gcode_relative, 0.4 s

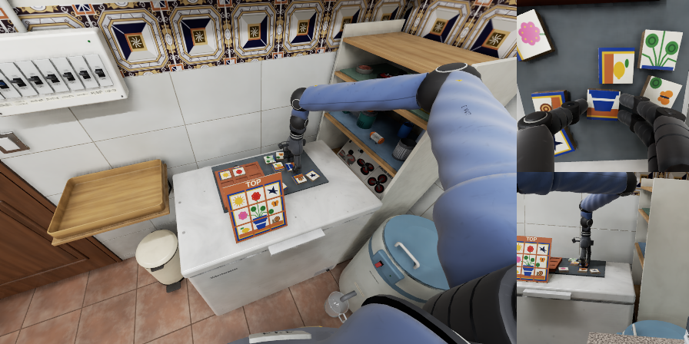R 835 -388 31, 0 0 -100, 100 -1 0, 51, tips 0 -37 176, 15 37 178, -15 36 178. Base. Camera 136 -28 764, 68 -18 -72, -25 -97 0

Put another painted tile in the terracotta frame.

G91 G1 X-1.4 Y3.1 Z28.8 A-0.4 B0.0 C3.1 S36.3
